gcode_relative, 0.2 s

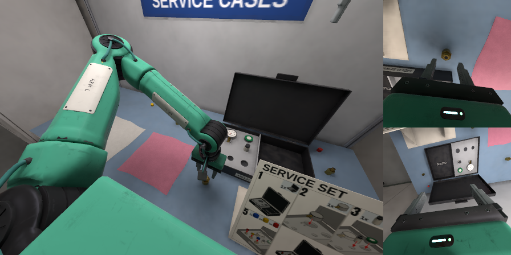R 615 -154 555, 0 0 -100, 0 100 0, 110. L 380 93 94, 1 0 -100, 5 100 0, 53. Base. Head 26 43. Camera 130 36 569, 66 32 -69, 43 -90 0

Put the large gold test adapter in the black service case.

T2 G91 G1 X0.0 Y-1.4 Z-20.2
